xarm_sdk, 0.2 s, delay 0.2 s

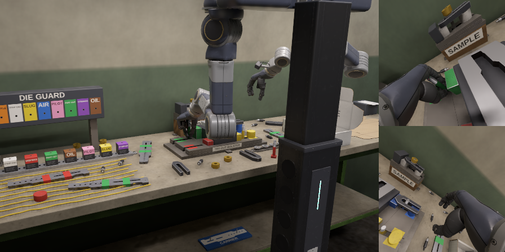R 432 -220 218, 15 0 -99, 99 0 15, 53, tips 15 13 124, 24 80 125, 7 81 125, -10 40 66, -21 39 60. L 480 109 55, 11 -3 -99, -98 -15 -10, 0, tips 15 -38 124, 24 -56 126, 6 -49 124, -10 -43 56, -22 -42 50. Base. Camera -849 816 518, 85 -45 -27, -47 -88 1
right.set_servo_cartesian([431.7, -220.4, 217.8, 171.4, -0.3, 90.1])
right.set_gripper_position(466)
right.move_thumb(14.9, 12.7, 124.3)
right.move_index(24.1, 80.1, 125.4)
right.move_middle(6.7, 80.6, 125.1)
right.move_ring(-9.8, 40.5, 65.9)
right.move_little(-21.1, 38.7, 59.8)
left.set_servo_cartesian([480.2, 109.3, 55.2, -174.2, -2.8, -81.8])
left.set_gripper_position(2)
left.move_thumb(15.0, -37.5, 124.2)
left.move_index(24.2, -56.2, 126.3)
left.move_middle(6.3, -49.4, 124.4)
left.move_ring(-9.9, -42.6, 55.7)
left.move_little(-21.9, -41.9, 50.5)
base.move(0.0, 0.0, 0.0)

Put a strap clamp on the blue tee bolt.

right.set_servo_cartesian([433.1, -224.9, 218.1, 171.4, -0.3, 90.1])
right.set_gripper_position(470)
right.move_thumb(14.9, 12.2, 124.3)
right.move_index(24.3, 80.5, 125.4)
right.move_ring(-9.8, 40.6, 65.3)
right.move_little(-20.8, 38.6, 59.9)
left.set_servo_cartesian([480.2, 106.4, 54.7, -174.2, -2.9, -81.8])
left.set_gripper_position(0)
left.move_thumb(16.3, -44.1, 122.2)
left.move_index(22.3, -47.6, 123.1)
left.move_middle(6.5, -51.0, 125.2)
left.move_ring(-10.1, -42.9, 55.7)
left.move_little(-21.5, -41.9, 50.4)
base.move(0.1, 0.0, 0.0)
